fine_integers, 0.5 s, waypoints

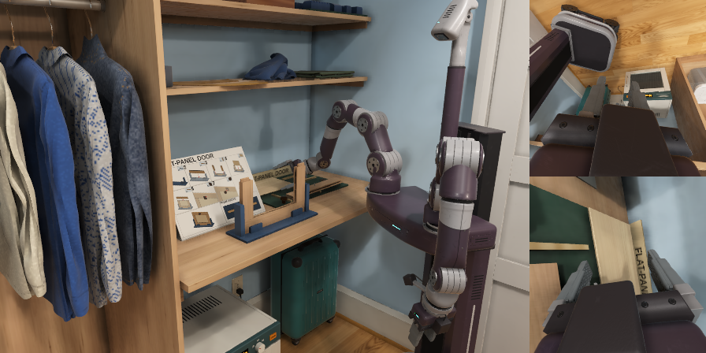R 344 -631 967, 81 -38 -44, 25 -45 86, 94. L 248 382 817, -3 -33 -94, 99 8 -6, 40. Base. Camera 859 1173 1514, -23 -93 -28, -97 24 -1
34424,-63081,96661,19666,8586,8867,9400,24841,38192,81680,19600,21508,-3884,3970,0,0,0

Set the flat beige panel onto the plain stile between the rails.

35788,-65280,95184,19239,8566,8849,9400,24852,38166,81689,19597,21501,-3876,3970,-7,16,2
